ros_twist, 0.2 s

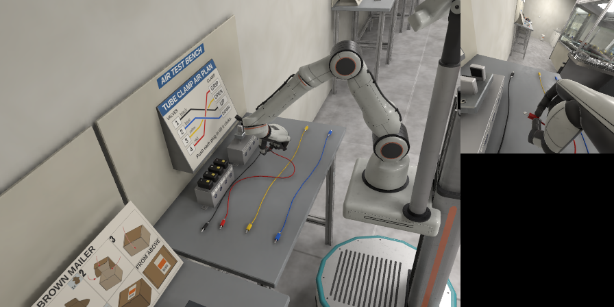R 553 -69 64, 20 -11 -97, -45 -89 1, 0, tips 25 51 155, 26 78 157, 9 63 90, -14 61 80, -31 60 73. Base. Camera 26 1228 1122, 39 -70 -60, -91 -40 -13

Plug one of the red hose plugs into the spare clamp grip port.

twist: {linear: {x: 0.024, y: 0.112, z: -0.031}, angular: {x: 0.01, y: -0.02, z: 0.75}}
gripper: {position: 0.000}
thumb: {thumb_x: 0.000, thumb_y: 0.000, thumb_z: 0.000}
index: {index_x: 0.000, index_y: 0.000, index_z: 0.000}
middle: {middle_x: 0.000, middle_y: 0.000, middle_z: 0.000}
ring: {ring_x: 0.000, ring_y: 0.000, ring_z: 0.000}
little: {little_x: 0.000, little_y: 0.000, little_z: 0.000}
cmd_vel: {linear: {x: 0.000, y: 0.000}, angular: {z: 0.00}}
